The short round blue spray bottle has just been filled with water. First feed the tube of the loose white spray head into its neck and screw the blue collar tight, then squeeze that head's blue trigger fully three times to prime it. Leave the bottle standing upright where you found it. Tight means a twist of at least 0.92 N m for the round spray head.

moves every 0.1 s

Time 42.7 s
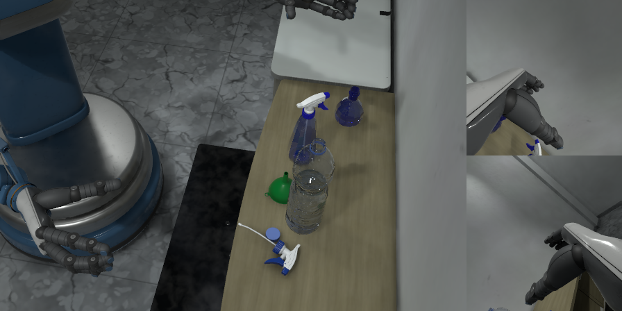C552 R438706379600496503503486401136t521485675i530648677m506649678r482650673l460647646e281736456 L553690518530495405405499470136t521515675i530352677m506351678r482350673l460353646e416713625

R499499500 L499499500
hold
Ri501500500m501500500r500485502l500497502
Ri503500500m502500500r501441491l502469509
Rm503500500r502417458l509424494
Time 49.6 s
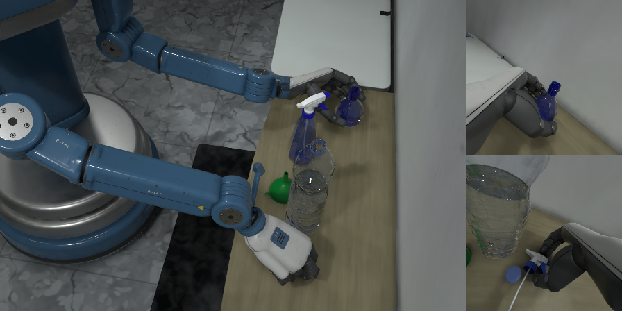C552 R528777391502599514588505453063t521525677i533609678m509609678r486557594l470555585e395679412 L583771507575546453439521423076t522483677i530386678m506385678r482385673l461385655e416742554

Lt500496500i500505500m500501500r500505500l500505500
Lt500501500i500505500r500505500l500505500
Lt500498500i500501500m500501500r500505500l500501500
Lt500495500i500501500m500502500
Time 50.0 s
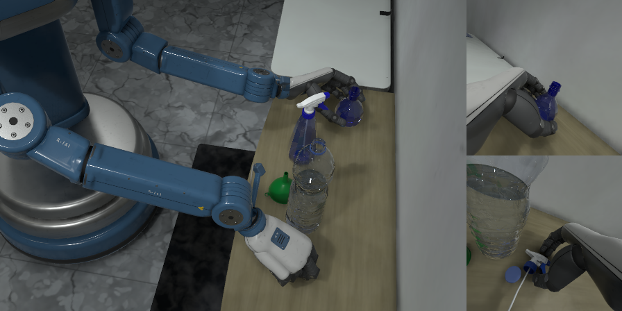C552 R528777391502599514588505453063t521525677i533609678m509608678r486557594l470555585e395679413 L583771507575546453439521423074t521483677i530389678m506386678r483391673l461391655e416742554

Rt500504500i500497500m500497500 Lt500487499i500504499m500504499
Rt500505500i500495500m500495500 Lt501480498i500509499m500505499r500502500
Rt500505500 Lm500505499r500503500
Rt500504500i500496500m500495500 Lt501480498i500511499m500507499l500501500
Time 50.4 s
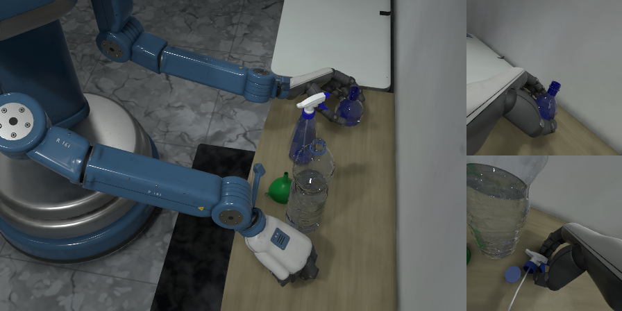C552 R528777391502599514588505453054t521529677i533604678m509604678r486557594l470555585e395679413 L583771507575546453439521423070t522480677i530390678m506387678r482392673l461390655e416742554

Rt500504500i500496500m500496500 Lm500508499l500502500
Rt500504500i500496500m500496500 Lr500504499
Rt500504500i500496500m500496500
Rt500504500i500496500m500496500
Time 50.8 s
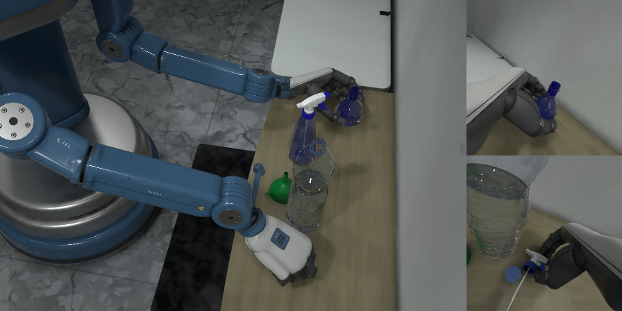C552 R528777391502599514588505453045t521533677i533600678m509599678r486557594l470555585e395679413 L583771507575546453439521423069t522480677i530391678m506388678r482393673l461392655e416742555

Rt500504500i500496500m500496500
Rt500501500i501500500m501500500
Rt500507498i500497499m500498499r500501498l500500499
Rt501515497i499494499m500494498r500500496l501500496
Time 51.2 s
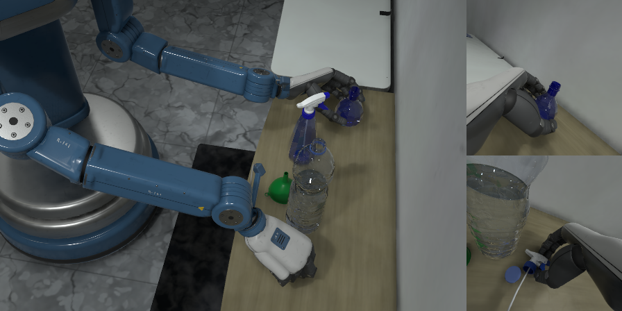C552 R528777391502599514588505453041t522535677i534598678m509597678r486557593l470555585e395679413 L583771507575546453439521423069t522480677i530391678m506388678r482393672l461392655e416742555

Rt501518495i499491498m499491497r500500496
Rt501516496r500500496l501501496
Rt501516496i499490498m500491497r500500496l501501496
Rm500491497r500501496
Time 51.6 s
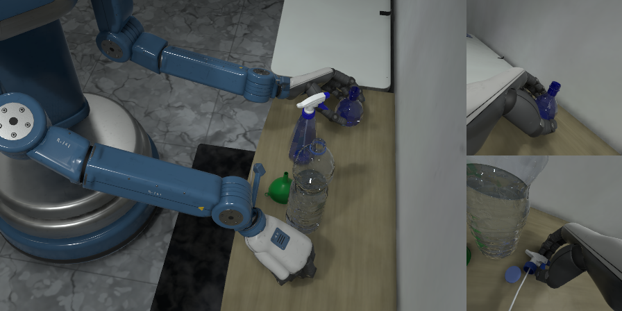C552 R528777391502599514588505453036t522539676i534596678m509596677r486557588l470556579e395679413 L583771507575546453439521423069t522480677i530391678m506389678r482393672l461392655e416742554

Rr500501496l500501497
Rr500501496l500501497
Lt500480497m500506499
Rr500501497l500501497
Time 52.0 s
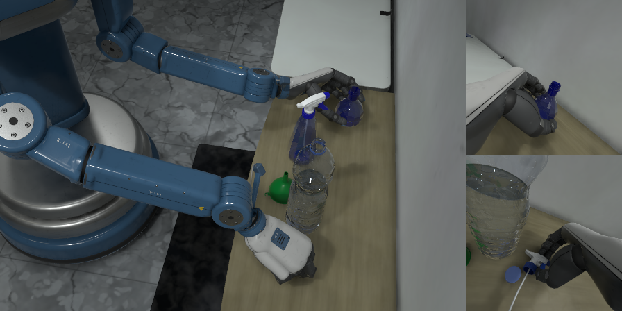C552 R528777391502599514588505453036t522538676i534596678m509595677r486558583l470558575e395679413 L583771507575546453439521423069t522480677i530391678m506388678r482393672l461392655e416742554

hold
Rr499502498l500501498
hold
hold
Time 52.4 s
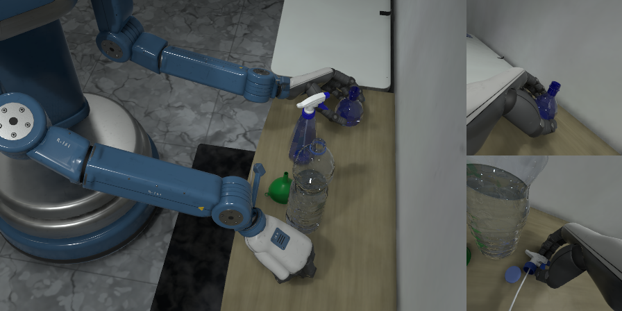C552 R528777391502599514588505453036t522538676i534596678m509595677r486559580l469559573e395679413 L583771507575546453439521423069t522480677i530391678m506388678r482393672l461392655e416742554

Rr500502499l500501499
hold
hold
R498493500 L498494501e503500506
